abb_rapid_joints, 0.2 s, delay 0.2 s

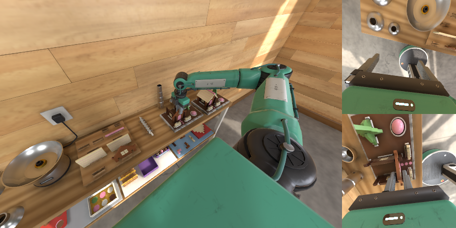R joints 93 76 -103 115 -94 81 -47, 486 -419 99, 0 0 -100, -100 6 0, 21. L joints 105 73 -81 119 -74 108 -131, 450 373 315, 0 0 -100, 0 -100 0, 110. Torso joints 608. Base. Camera 117 -51 601, 54 -44 -71, -63 -78 0
T_ROB_R: MoveAbsJ [93.1,75.8,-102.9,114.6,-93.6,80.7,-47.3], vmax, fine, tool0;
T_ROB_R: g_MoveTo 20.5;
T_ROB_L: MoveAbsJ [104.9,72.7,-81.2,119.0,-74.3,107.8,-130.8], vmax, fine, tool0;
T_ROB_L: g_MoveTo 110.0;
Set_torso [607.9];
Set_base [0.0,0.0,0.0];

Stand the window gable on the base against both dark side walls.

T_ROB_R: MoveAbsJ [95.0,75.9,-101.0,115.2,-91.6,84.0,-47.1], vmax, fine, tool0;
Set_base [0.0,0.1,0.0];
